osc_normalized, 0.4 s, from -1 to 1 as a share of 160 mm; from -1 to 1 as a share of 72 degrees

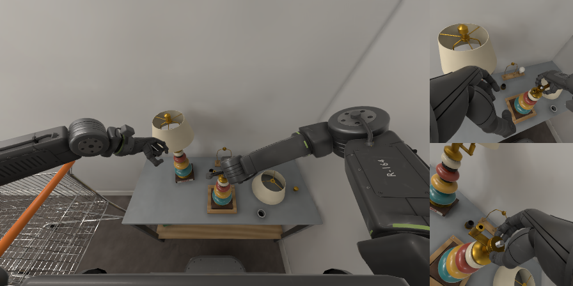R 453 -40 313, -1 1 -100, 100 5 -1, 23, tips 12 21 104, 20 56 105, 5 57 105, -9 34 54, -18 33 49. L 411 162 472, -25 -64 -72, -95 3 31, 23, tips 13 -15 91, 14 -64 91, 5 -37 63, -8 -33 55, -18 -33 50. Base. Head 0 48. Camera 132 1 856, 67 0 -74, 0 -100 0

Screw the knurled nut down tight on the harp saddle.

[0.002, 0.007, 0.004, 0.001, -0.003, -0.234, 0.80, -0.012, -0.048, 0.015, 0.006, 0.025, 0.008, 0.001, 0.014, 0.007, 0.000, 0.000, 0.000, 0.002, 0.000, 0.004, 0.001, 0.005, -0.001, 0.000, 0.000, 0.000, 0.41, 0.000, 0.000, 0.000, 0.000, 0.000, 0.000, 0.000, 0.000, 0.000, 0.000, 0.000, 0.000, 0.000, 0.000, 0.000, 0.000, 0.000, 0.000, 0.000, 0.000]
